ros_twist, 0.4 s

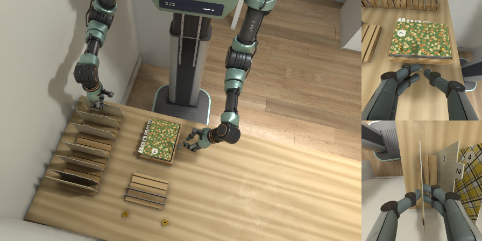R 366 -343 143, -4 0 -100, 99 -9 -4, 0, tips 0 -8 144, 12 8 146, -12 8 146. L 463 67 86, -6 -61 -79, -100 10 0, 7, tips 0 12 145, 12 -11 147, -12 -11 146. Base. Camera 913 40 1245, -43 -2 -90, -14 99 5

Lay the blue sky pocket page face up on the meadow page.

right_twist: {linear: {x: 0.023, y: 0.146, z: 0.107}, angular: {x: 0.66, y: -0.05, z: -0.04}}
right_gripper: {position: 0.000}
right_thumb: {thumb_x: 0.000, thumb_y: 0.000, thumb_z: 0.000}
right_index: {index_x: 0.000, index_y: 0.000, index_z: 0.000}
right_middle: {middle_x: 0.000, middle_y: 0.000, middle_z: 0.000}
left_twist: {linear: {x: 0.000, y: 0.000, z: 0.000}, angular: {x: 0.00, y: 0.00, z: 0.00}}
left_gripper: {position: 0.007}
left_thumb: {thumb_x: 0.000, thumb_y: 0.000, thumb_z: 0.000}
left_index: {index_x: 0.000, index_y: 0.000, index_z: 0.000}
left_middle: {middle_x: 0.000, middle_y: 0.000, middle_z: 0.000}
cmd_vel: {linear: {x: 0.000, y: 0.000}, angular: {z: 0.000}}
